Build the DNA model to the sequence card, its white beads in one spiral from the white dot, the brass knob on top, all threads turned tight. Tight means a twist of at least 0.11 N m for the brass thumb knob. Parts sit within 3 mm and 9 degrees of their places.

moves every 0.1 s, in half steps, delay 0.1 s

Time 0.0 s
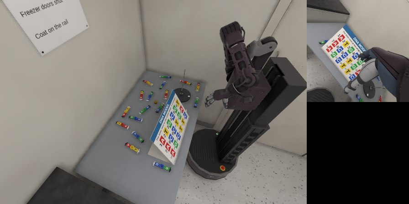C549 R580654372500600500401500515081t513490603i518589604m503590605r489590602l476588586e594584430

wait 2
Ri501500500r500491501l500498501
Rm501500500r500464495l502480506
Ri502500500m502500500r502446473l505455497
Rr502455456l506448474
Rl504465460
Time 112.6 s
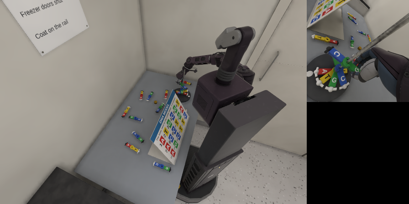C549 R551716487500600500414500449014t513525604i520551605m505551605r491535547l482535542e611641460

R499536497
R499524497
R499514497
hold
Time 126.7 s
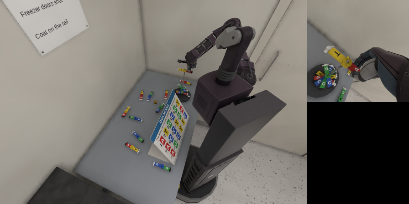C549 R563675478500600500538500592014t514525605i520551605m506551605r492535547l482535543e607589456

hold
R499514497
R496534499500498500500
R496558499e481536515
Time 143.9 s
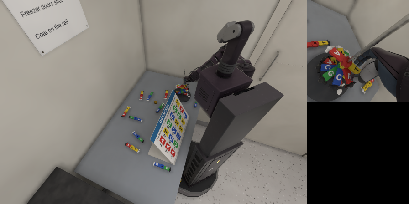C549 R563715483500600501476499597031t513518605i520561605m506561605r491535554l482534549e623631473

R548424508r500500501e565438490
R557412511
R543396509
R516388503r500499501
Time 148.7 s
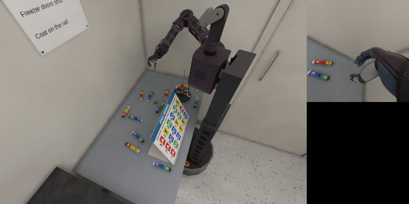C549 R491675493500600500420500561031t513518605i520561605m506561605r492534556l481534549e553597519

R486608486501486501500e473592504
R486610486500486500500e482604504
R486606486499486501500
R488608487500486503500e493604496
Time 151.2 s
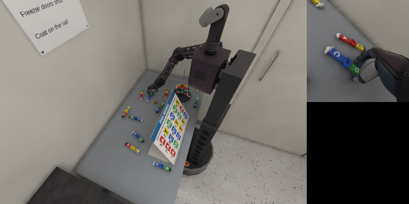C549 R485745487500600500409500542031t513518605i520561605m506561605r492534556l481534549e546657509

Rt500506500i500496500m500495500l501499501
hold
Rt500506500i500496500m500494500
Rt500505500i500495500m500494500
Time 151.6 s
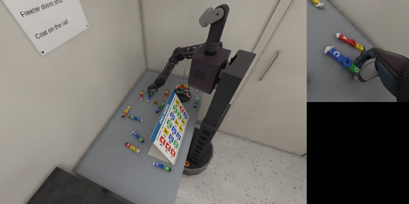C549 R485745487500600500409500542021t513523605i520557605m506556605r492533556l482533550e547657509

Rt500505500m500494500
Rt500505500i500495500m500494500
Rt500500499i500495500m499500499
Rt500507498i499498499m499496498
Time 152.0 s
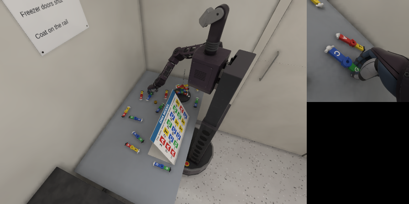C549 R485745487500600500409500542016t513524605i520553605m506553606r492533556l482533550e547657509

Rt501515495i499496498m499493497r500500498l500500498
Rt502522492i498494497m500490496
Rt502522492i499492497m500490496r500500497l501500498
Rt502520493i499491497l501500498
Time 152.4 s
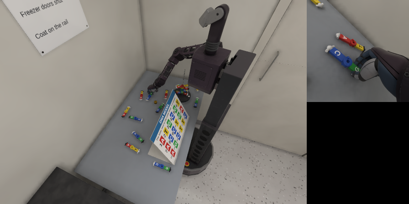C549 R485745487500600500409500542014t513526604i520553605m506553606r492533554l482533548e547657509

R500494497m499489495r500500498
R500476497r500500498l500500498
R500452500r500500498l500500498
R497424506e499442531
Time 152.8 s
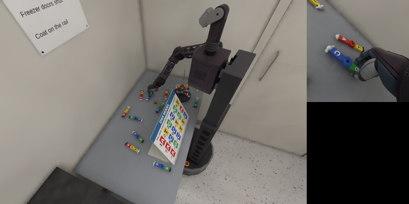C549 R485742487500600500409500542014t513526604i520553605m505553605r492533552l482533546e547656509

R495404513r500500498l500501498e498424535
R491396522e505418537
R488394531e512418536
R485396536t501520493r500501498l500501499e512418530
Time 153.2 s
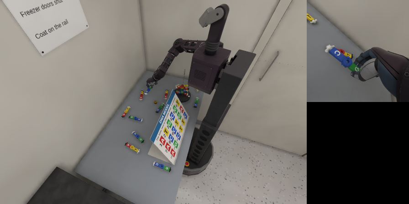C549 R484724491500600500409499542014t513526604i520553605m505552605r492533550l482534544e547643516

R484400538e512416524
R483400541e518418522
R485402539e518424519
R486416532e515436510
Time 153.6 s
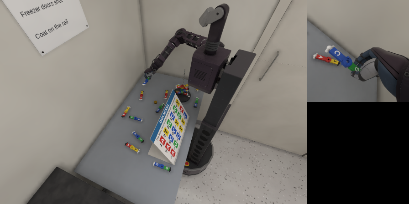C549 R481704499500600500409500542014t513526604i520553605m505553605r492534548l482535543e550627521

R491438522e510450504
R494464511r500501499l500500499e508470503
hold
hold
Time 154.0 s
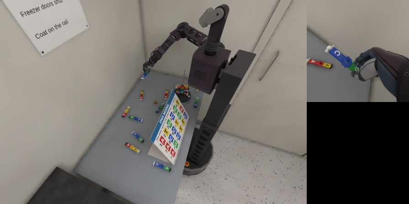C549 R479693504500600500409500542014t513526604i520553605m505553605r492534548l482535543e552616523

hold
Rr499501500 B499501497
B494503487
B488507472
B482510457
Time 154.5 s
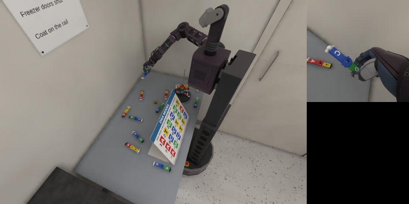C549 R480693505500600500410500544014t513526604i520553605m505553605r491535547l482535543e554616522

B477513445
R501496496 B474516437
B471518431
B470519426
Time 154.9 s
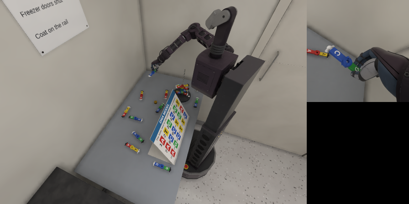C549 R500693509500600500418500557014t513526604i520553605m505553605r491536547l482535543e575616515

B470519427
B471518429
R499500497 B474516437
B477514446
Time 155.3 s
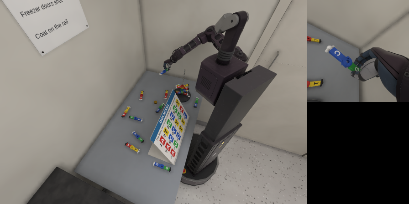C549 R526693510500600500432500573014t513526604i520553605m505553605r491536547l482535543e601616500

B483510459
B488506472
B495503487
hold
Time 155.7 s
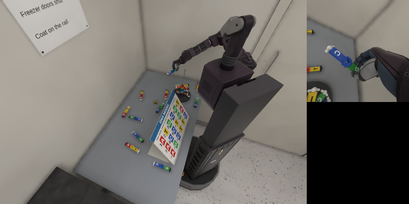C549 R543693507500600501442500582014t513526604i520553605m505553605r491536547l482535543e616616488

hold
hold
hold
hold
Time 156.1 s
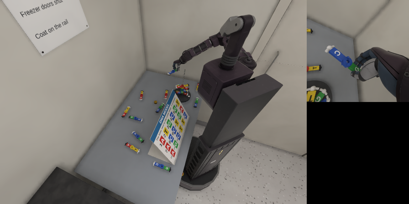C549 R543693508500600500443500582014t513526604i520553605m505553605r491536547l482535543e616616488

R509478484500496500500
R519456472500492500500
R533430460500488500500
R541416447500484500500e556438485
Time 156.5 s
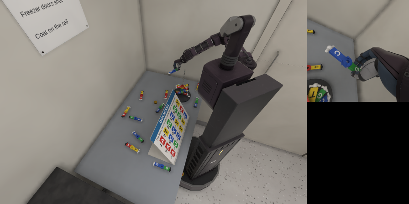C549 R545689505500600500441500580014t513526604i520553605m505553605r491536547l482535543e619613487

R544408442500482500500e563432479
R545406440501480498500e569430472
R548410437499480498500e570436467
R548424437499480498500e568448466
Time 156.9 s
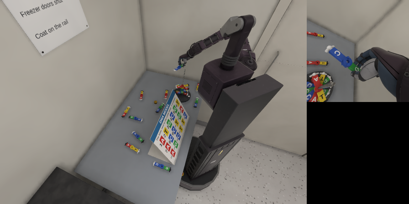C549 R553672495499600501432499573014t513526604i520553605m505553605r491536547l482535543e632601484

R534472456498486499500e546480480
R518518476
R502532492
hold
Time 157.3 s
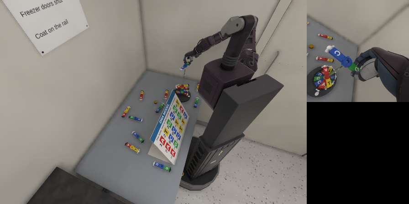C549 R561665486500600501425499566014t513526604i520553605m505553605r491536547l482535543e641596480

hold
hold
hold
R500504500500496500500
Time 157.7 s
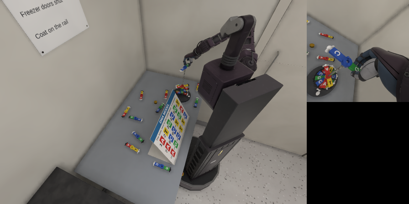C549 R561667486500600500425500566014t513526604i520553605m505553605r491536547l482535543e640597480

R501508502500494500500t500519493i498490497
R502512501500494500500
R501512498
R499514498
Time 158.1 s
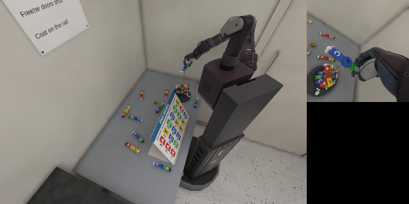C549 R561668487500600500423500564014t512526604i520553605m505553605r491536547l482535543e641598480

R496516499
R498518499
R499518498
R499518498
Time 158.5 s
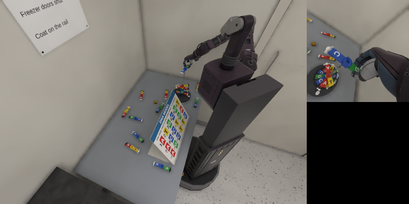C549 R561672487500600500423500563014t512526604i520553605m505553605r491536547l482535543e641601481

R499518498
R499512498
hold
hold
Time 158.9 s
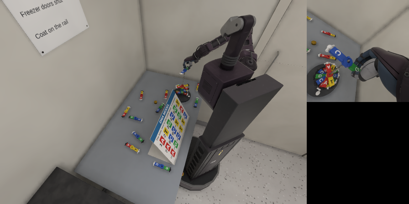C549 R561675487500600500423500563014t512526604i520553605m505553605r491536547l482535543e640604482

hold
R497498497511502491500
R495496496519504485500
R493496496516504488500
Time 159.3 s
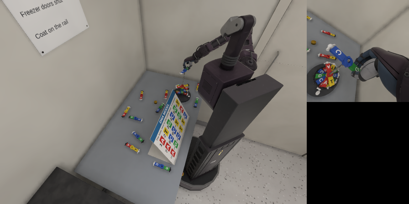C549 R561675487502600502423500564014t512526604i520553605m505553605r491536547l482535543e639603482

R495498494
R500500494
R504500495
hold
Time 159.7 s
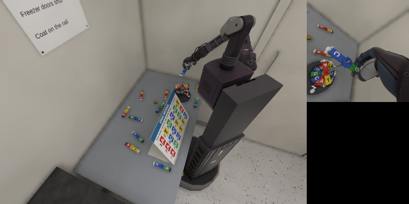C549 R560675486507599509424499565014t512526604i520552605m505553605r491536547l482535543e635602483

R501500498501500498500
R502500501
hold
R500500500
